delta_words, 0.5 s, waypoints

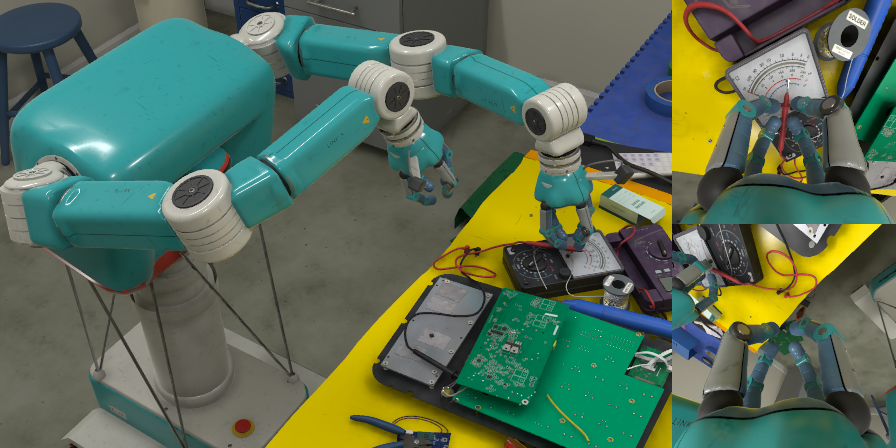R 100 865 1116, 37 92 14, -68 17 71, 21, tips 0 -17 123, 18 0 124, 0 17 123, -17 0 123. L 299 950 1084, 16 97 -17, 49 -23 -84, 20, tips 0 20 122, 15 0 123, 0 -14 123, -14 0 122. Camera 1010, -4 64 77, 100 6 0

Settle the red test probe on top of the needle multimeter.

R right 0 open 1i500500500m500500500r500500500 L left 5 up 34 away 5 tipaway 0 open 20t500508500i513500500m500488501r488500501
